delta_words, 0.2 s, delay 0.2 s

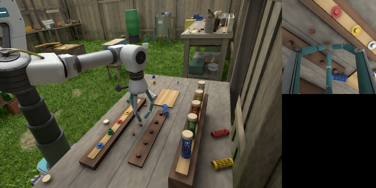R -40 462 571, 0 100 0, 30 0 95, 22, tips 0 -17 199, 15 9 199, -15 9 199. Base. Camera 1303, -5 51 86, 100 9 0

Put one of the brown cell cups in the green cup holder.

R left 13 down 28 near 3 tipaway 0 close 2t500501500i498499500m502499500 B500500500
